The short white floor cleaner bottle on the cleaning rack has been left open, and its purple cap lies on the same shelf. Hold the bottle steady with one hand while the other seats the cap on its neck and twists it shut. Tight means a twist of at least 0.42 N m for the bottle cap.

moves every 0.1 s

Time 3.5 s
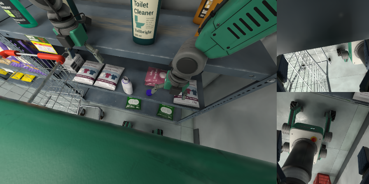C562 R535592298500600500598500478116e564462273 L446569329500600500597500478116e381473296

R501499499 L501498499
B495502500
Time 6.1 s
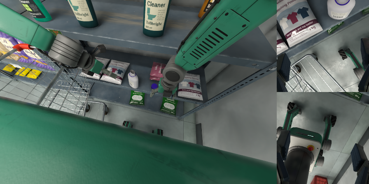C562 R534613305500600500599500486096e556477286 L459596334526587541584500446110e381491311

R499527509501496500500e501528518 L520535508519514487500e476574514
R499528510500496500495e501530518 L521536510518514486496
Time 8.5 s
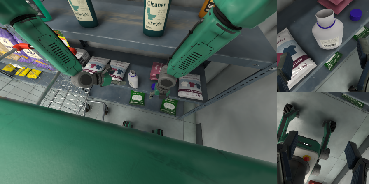C562 R533629311500600500600500492081e557495295 L472614340560559553566499425103e407505329

Le552486505
Le554488503
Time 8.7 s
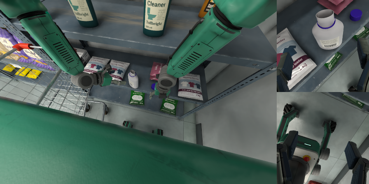C562 R533629311500600500600500492081e557494295 L472614340560560553566499425103e419501330

L501498499e543492501
Le521497500
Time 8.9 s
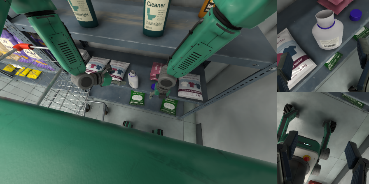C562 R533629311500600500600500492081e556494295 L472614340560560553566499425103e429500331

hold
hold
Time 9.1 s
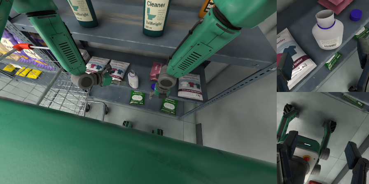C562 R533629311500600500600500492081e556494295 L472614340560560553566500425103e430500331

hold
hold
Re512504504
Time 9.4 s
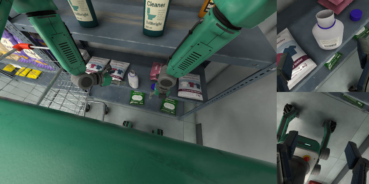C562 R533629311500600500600500492081e556494295 L472614340560560553566500425103e430500331

Re525509507
Re535513509
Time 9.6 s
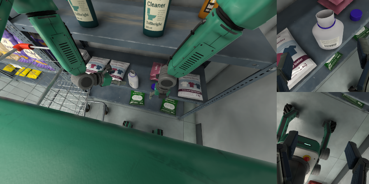C562 R533629311500600500600500493081e561496297 L472614340560560553566500425103e430500331

R501499498e541518509
Re545522508
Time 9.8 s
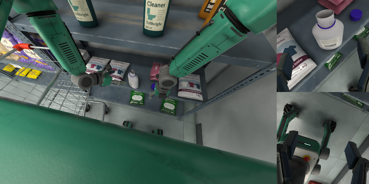C562 R533629311500600500600500493081e569499298 L472614340560560553566500425103e430500331

Re546529507
Re545534505
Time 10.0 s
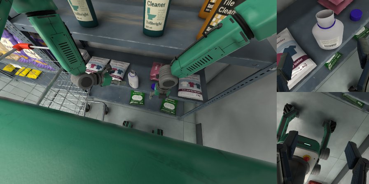C562 R533629311500600500600500493081e580505300 L472614340560560553566500425103e430499331

Re543538502
R500499499e541540499
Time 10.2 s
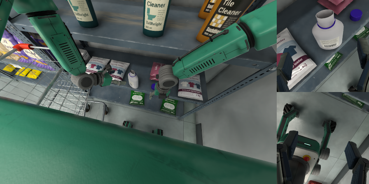C562 R533629311500600500600500492081e589512300 L472614340560560553566500425103e430500331

Re539543496
Re533544494
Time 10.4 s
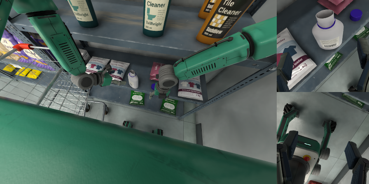C562 R533629311500600500600500492081e598521300 L472614340560560553566500425103e430500331

Re529548491
Re524549489
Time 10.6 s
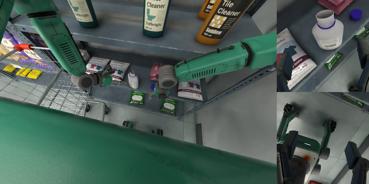C562 R532629311500600500600500492081e604532298 L472614340560560553566500425103e430500331

Re520549487
Re516548485
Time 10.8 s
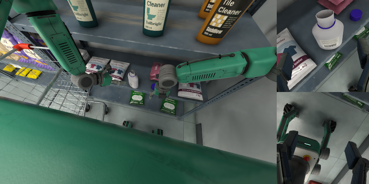C562 R532629311500600500600500492081e609542295 L472614340560560553566500425103e430499331

Re512549483
R500499500e508549481
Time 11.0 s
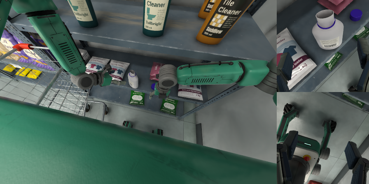C562 R532629311500600500600500492081e612553291 L472614340560560553566500425103e430500331

Re503548480
Re499545480
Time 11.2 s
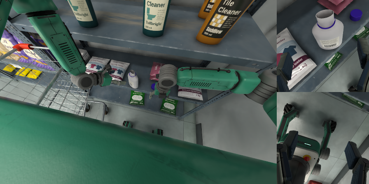C562 R533629311500600500600500492081e613563287 L472614340560560553566500425103e430500331

Re498529487
hold
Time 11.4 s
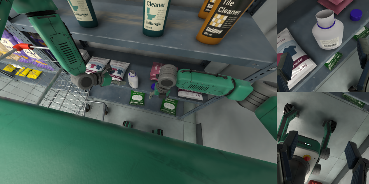C562 R533629311500600500600500492081e612570283 L472614340560560553566500425103e429499331

R500499499 L500498500
hold
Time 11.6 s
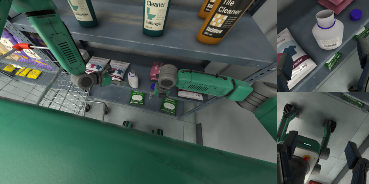C562 R533629311500600500600500492081e612570283 L472614340560560553566500425103e430499331

hold
R500501505500498500497 L502503500501500501513
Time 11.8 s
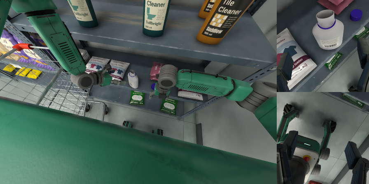C562 R533629311500600500600500492081e612570283 L472613340560560553566500425103e429499331

R501504511500495501500 L504509502
R501508517500493501500 L507514505503503498500
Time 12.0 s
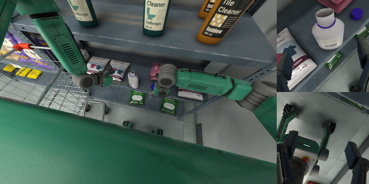C562 R533630314500600500600500496081e612570284 L472616341560560554566501425103e431501331

R501511522500491500500e491501504 L509517506506506493500
R500512525500490500500e488502505 L509520507507508490500
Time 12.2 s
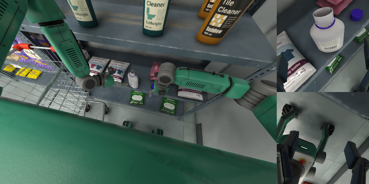C562 R533633319500600499600500503078e610570285 L474620343565555553563501422116e430509333

R500513527500490500500e488500506 L510522507507508490500
R500513528501489500500e486499507 L511522507507508490500
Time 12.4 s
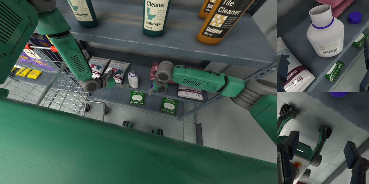C562 R533636325500600499599500510078e607570286 L477625344572546552558500419116e428518335

R501513528501489500500e486499507 L512520508507507490500
R501512527501489500500e484500507 L515516509504505493500
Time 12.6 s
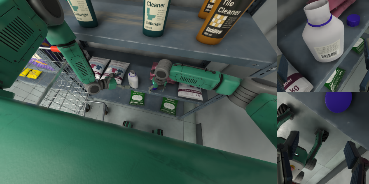C562 R533639331500600499598500519078e604570288 L479630346578538550553500415116e427527336

R501513527501489500500e483501507 L519512511502503496500
R500514526501490501500e481502507 L523509512
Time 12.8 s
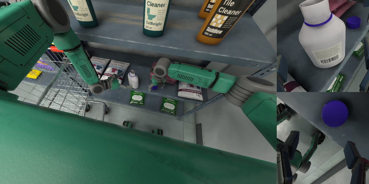C562 R533642337500600499596500527078e600570289 L484633349581534548551500414116e429531336

R501516524501491500500e480503505 L522508511
R501516518501494500500e482504503 L519506510
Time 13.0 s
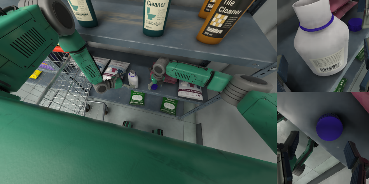C562 R533646343500600499594500534078e596570290 L488635351581534548551500414116e432534336

R500516511501497500500e485506501 L516505508
R500513505 L512503506
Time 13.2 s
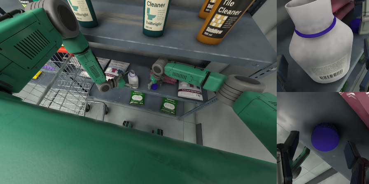C562 R533650346500600499593500537078e593572291 L492637354581534548551500414116e435535335

R500508502 L508501504
R500503500
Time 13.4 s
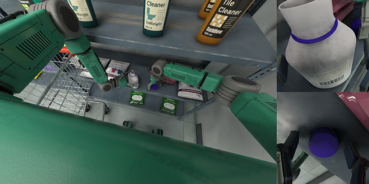C562 R533653346500600500593500537078e592572291 L494638355581534548551500414116e436536335

R501500500
L500498499
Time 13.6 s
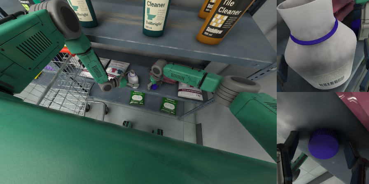C562 R533653347500600500593500537078e591572291 L494638355581534548551500414116e436536335

hold
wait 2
R500497499 L500497499
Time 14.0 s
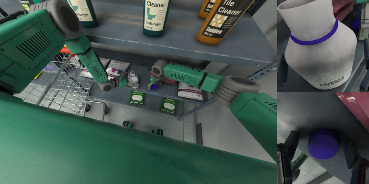C562 R533653347500600500593500537078e591572291 L494638355581534548551500414116e436536335

hold
R501497499 L501497499
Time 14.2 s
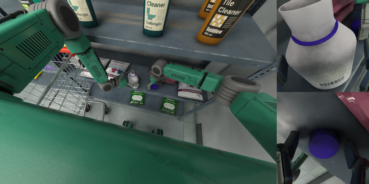C562 R533653347500600500593500537078e592572291 L494637355581534548551500414116e436535335

hold
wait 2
R501499498500500500483 L500499499500500500493
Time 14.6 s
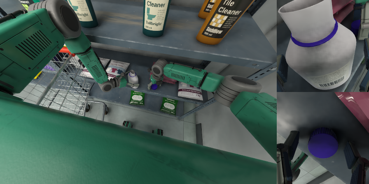C562 R533653347500600500593500537078e592572291 L494637355581534548551500414116e436535335

R501499498500500500460 L500499499500500500460
R501499498500500500460 L500498499500500500460
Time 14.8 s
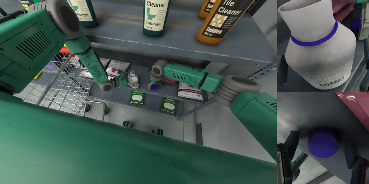C562 R533653346500600500593500537078e592572291 L494637355581534548551500414116e436535335

R500498499500499501460 L500498499500500500460
hold
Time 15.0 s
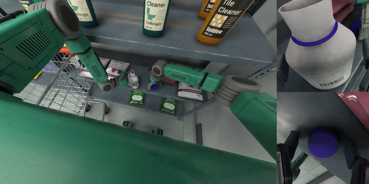C562 R533653346500600500593500537078e592572291 L494637355581534548551500414106e436535335

R501498499500500500500 L501498499500500501460
L501498499500500501490
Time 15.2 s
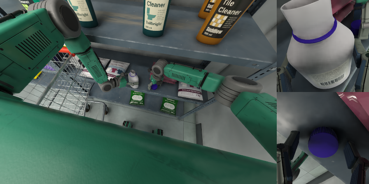C562 R533653346500600500593500537071e592572291 L494637355581535548551500414088e436535335

R500499499500500500460 L501499500500500500490
R500499499500500500460 L501499500501500500490
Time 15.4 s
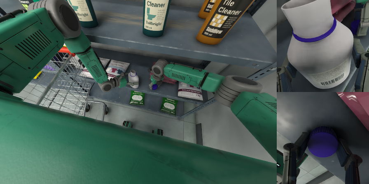C562 R533653346500600500593500537046e592572291 L494637355581535548551499414087e436535335

R500498499500500500490 L501498499501500500490
R501494499500500500490 L501495500
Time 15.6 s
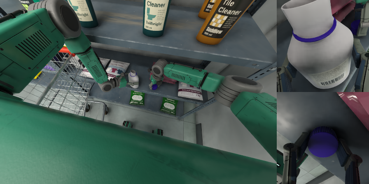C562 R533653346500600500593500537046e592572291 L494637355581534548551500414087e436535335

R501490499500500500490 L501490500
R500489499 L501487499
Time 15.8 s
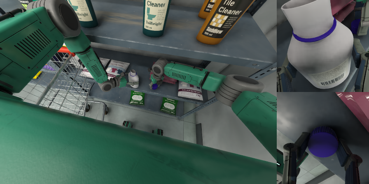C562 R533651346500600500593500537046e593571291 L494636355581534548551500414087e436534335

R500490499 L500488499
R501493499 L500491499
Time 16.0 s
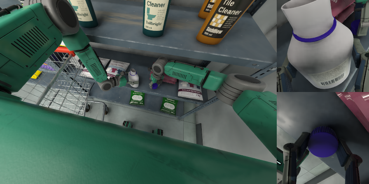C562 R533649346500600500593500537046e593570291 L494634354581535548551500414087e436532335

hold
hold
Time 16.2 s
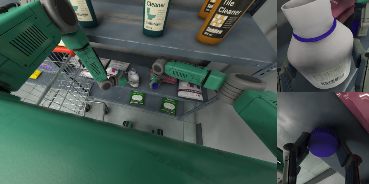C562 R533648346500600500593500537046e594570291 L494633354581534548551500414087e436531335

hold
hold
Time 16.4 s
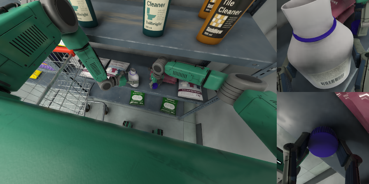C562 R533648346500600499593500537046e594570291 L494633354581534548551500414087e436531335

hold
R498495490500490500500e503502498 L499497496
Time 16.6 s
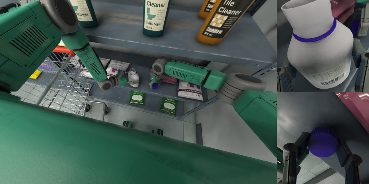C562 R533648346500600500593500537046e594570291 L494633354581534548551500414087e436531335

R495492479500478500500e510500497 L498497492
R493490468501467500500e515496497 L498497487
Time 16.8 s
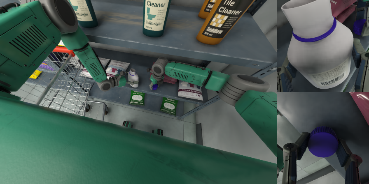C562 R532647342500600500586500552046e596570291 L493633353581534548551500414087e435531335

R491487461500458500500e515492498 L497497484
R490484458499452500500e513489500 L496498482
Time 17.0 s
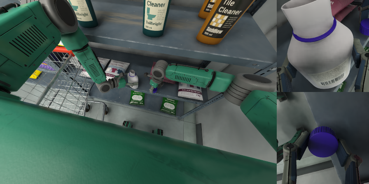C562 R530645333500600501565499576046e600568290 L493633350581534548551500414087e435531335

R489482458499448500500e510486503 L496498481
R487477465499446500500e505482506 L496498481
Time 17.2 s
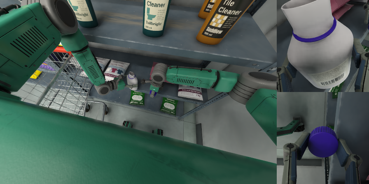C562 R527641324500600501531499595046e603565291 L492633346581534548551500414087e435532336

R486472473499446500500e499479509 L496497481
R485468483499446500500e495475511 L496498480
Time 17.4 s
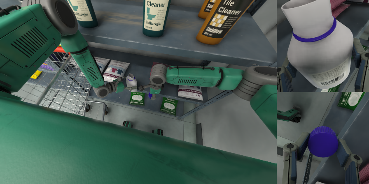C562 R524635319500600500490500599046e603560293 L491633342581534548551500414087e434533336

R485465490500446500500e492472512 L496498481
R484461495500447500500e489471512 L496498481
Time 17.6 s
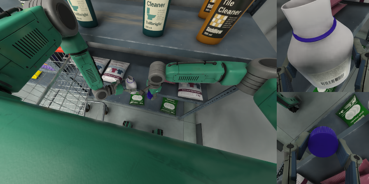C562 R521628316500600500451500587046e601554295 L490633338581534548551500414087e434534336

R484460498500446500500e488472511 L496498480
R483461501500446500500e486473510 L497498481
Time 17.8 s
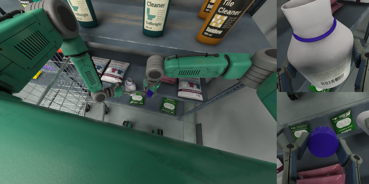C562 R517619316500600500420500560046e599548298 L489633334581534548551500414087e434536336

R481463502500446500500e484475509 L497497482
R477469503500446500500e478478509 L497497483
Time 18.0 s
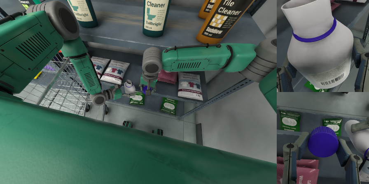C562 R513611317500600500403500523046e595542300 L488633330581534548551500414087e433537335

R474475504500446500500e474483508 L497498485
R469481505500446500500e470489507 L498498489
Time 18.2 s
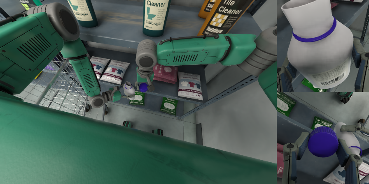C562 R507605318500600500402500482046e589537302 L487633327581534548551500414087e433538335

R467487506500448501500e466494506 L499498493
R468493506500453501500e467498504 L500498496
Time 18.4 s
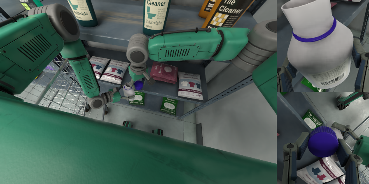C562 R500602319500600499417500445046e582535303 L487632325581534548551500414087e433538335

R471496506501460501500e471500502 L500497498
R477498504501469501500e476503501
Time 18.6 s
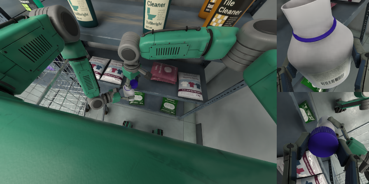C562 R493602321500600499438499422046e575535304 L487633325581534548551500414087e433539335

R485499503501479501500
R493499502501489501500 L501497499
